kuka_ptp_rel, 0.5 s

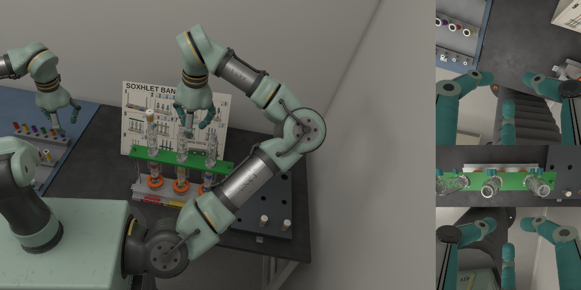R joints 134 51 -94 111 -104 136 -36, 363 -255 424, 0 1 -100, -64 -76 -1, 37, tips 0 -26 147, 23 13 147, -23 13 147. L joints 111 34 -100 98 -107 109 -22, 496 158 270, 0 -1 -100, 64 -77 1, 44, tips 0 30 147, 26 -15 147, -26 -15 147. Torso joints 342. Base. Camera -226 -254 1008, 67 -9 -74, -2 -99 10

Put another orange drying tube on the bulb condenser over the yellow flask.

R: PTP_REL {A1 -1.88, A2 18.55, A3 -5.69, A4 12.71, A5 -7.47, A6 -1.75, A7 -6.30}
R: GRIP(37.0)
L: GRIP(44.3)
